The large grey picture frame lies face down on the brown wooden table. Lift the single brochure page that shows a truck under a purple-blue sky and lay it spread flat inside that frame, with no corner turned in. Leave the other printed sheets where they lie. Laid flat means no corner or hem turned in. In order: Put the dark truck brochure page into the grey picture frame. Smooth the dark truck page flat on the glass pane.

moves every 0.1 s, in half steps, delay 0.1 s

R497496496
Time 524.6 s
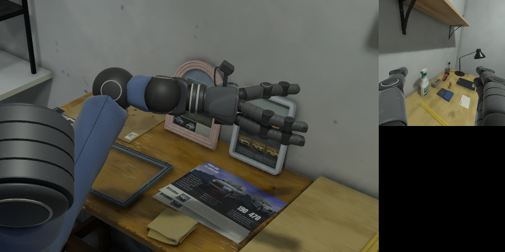C532 R551656523599507491491499400152t500408677i515590678m485590678e415733485

R495506504499498502500
R489518517500494504500
R483534532498488508500e492508485
R477548544496484512500e501514476
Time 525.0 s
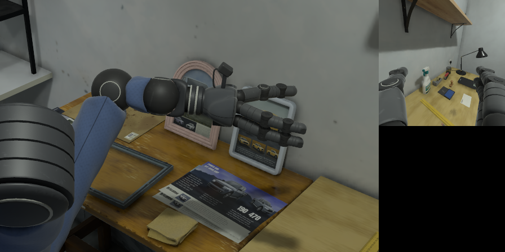C532 R550659526599510494494498400152t500408677i515590678m485590678e413733484

R474560554495480513500e513520471
R472568562494478515500e516520470
R471570564493476517500e514518473
R468570565493476517500e512514477
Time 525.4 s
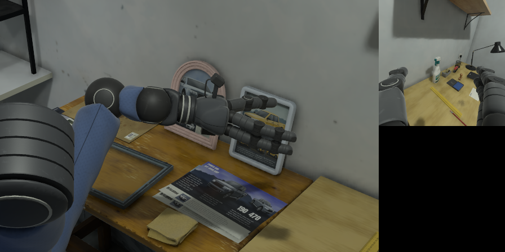C532 R545673539598519507508494401152t500408677i515590678m485590678e415737478

R469570563495476518500e515514481
R471570564495476518500e506510485
R473570565495474518500e497504489
R470570566495474518500e514508487
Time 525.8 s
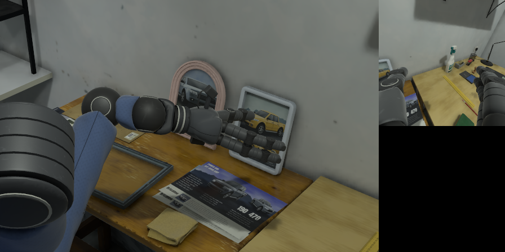C532 R539689553593531522525492403152t500408677i515590678m485590678e416740473

R470570566493474517500e523510487
R473570565493476517500e514506491
R472570567495476518500e505502496
R470568566495474518500e506502497
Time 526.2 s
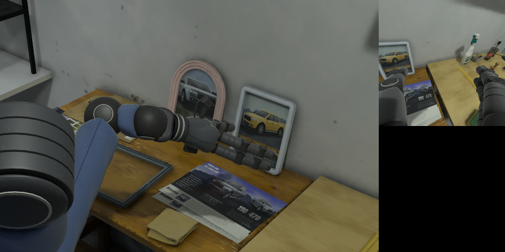C532 R533705568584543535542492409152t500408677i515590678m485590678e418741470

R470570566495474518500e511504497
R472568567495474518500
R473570565495476518500
R473570565494476515500e538510493
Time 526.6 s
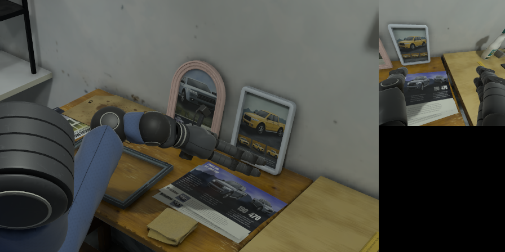C532 R527721582571554546557495418152t500408677i515590678m485590678e419742470

R473564560494476515500e544512489
R478554551497478514500e531508493
R480542542498482512500e514502498
R487530529498488508500
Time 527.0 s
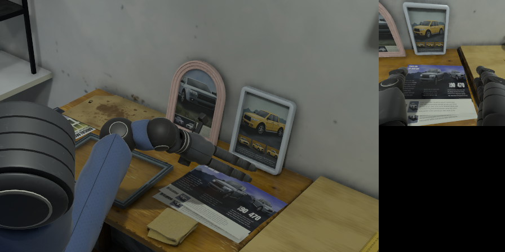C532 R522735595558562553569498427152t500408677i515590678m485590678e425743469

R492512516500492504500
R495502504
R498496499
hold
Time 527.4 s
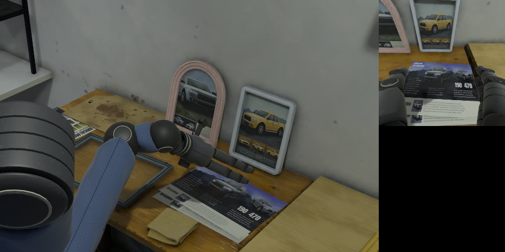C532 R520739598553564555572500431152t500408677i515590678m485590678e426743468

hold
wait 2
R497492496
hold
hold
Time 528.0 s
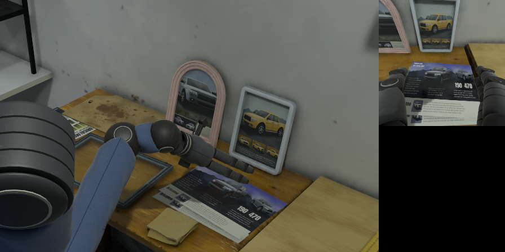C532 R520739598553564555572500431152t500408677i515590678m485590678e426743468

hold
Rt500499499i500501499m500501499
Rt500493496i500507496m500507496
Rt500483489i500517490m500517490
Rt500477483i500524485m500524485
